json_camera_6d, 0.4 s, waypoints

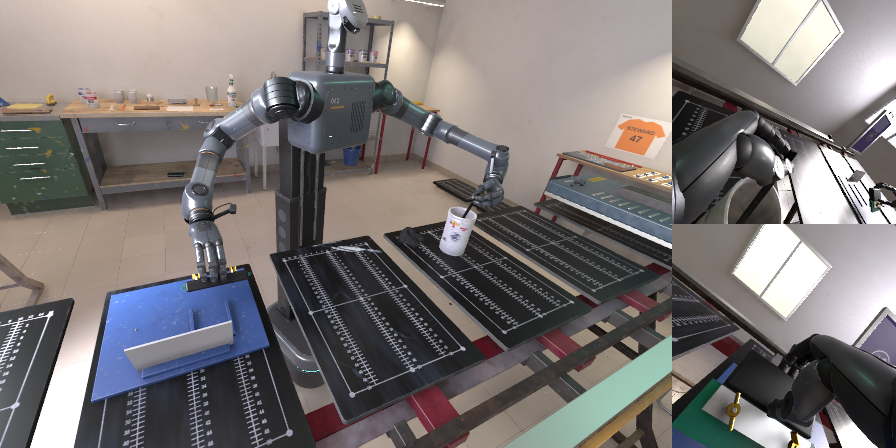R -298 122 782, 11 99 10, 42 5 -91, 46, tips 16 15 124, 26 77 125, 6 78 125, -15 78 121. L 481 -89 1063, -91 35 -24, -41 -57 71, 0, tips 17 -40 124, 24 -55 125, 6 -53 125, -14 -43 56. Base. Camera 648, 8 -86 -50
{"right": {"position": [-0.298, 0.122, 0.782], "rotation": [0.901, -0.145, 0.409, 0.419, 0.046, -0.907], "gripper": 0.046, "thumb": [0.016, 0.015, 0.124], "index": [0.026, 0.077, 0.125], "middle": [0.006, 0.078, 0.125], "ring": [-0.015, 0.078, 0.121]}, "left": {"position": [0.481, -0.089, 1.063], "rotation": [-0.111, -0.742, -0.661, -0.410, -0.572, 0.711], "gripper": 0.000, "thumb": [0.017, -0.040, 0.124], "index": [0.024, -0.055, 0.125], "middle": [0.006, -0.053, 0.125], "ring": [-0.014, -0.043, 0.056]}, "base": [0.000, 0.000, 0.000]}

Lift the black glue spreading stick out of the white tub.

{"right": {"position": [-0.298, 0.121, 0.782], "rotation": [0.901, -0.144, 0.410, 0.420, 0.048, -0.906], "gripper": 0.031, "thumb": [0.023, 0.064, 0.104], "index": [0.025, 0.052, 0.119], "middle": [0.006, 0.063, 0.121], "ring": [-0.017, 0.073, 0.120]}, "left": {"position": [0.484, -0.101, 1.055], "rotation": [-0.107, -0.740, -0.664, -0.410, -0.576, 0.707], "gripper": 0.000, "thumb": [0.020, -0.065, 0.112], "index": [0.023, -0.042, 0.119], "middle": [0.006, -0.038, 0.117], "ring": [-0.013, -0.043, 0.056]}, "base": [0.000, 0.000, 0.000]}
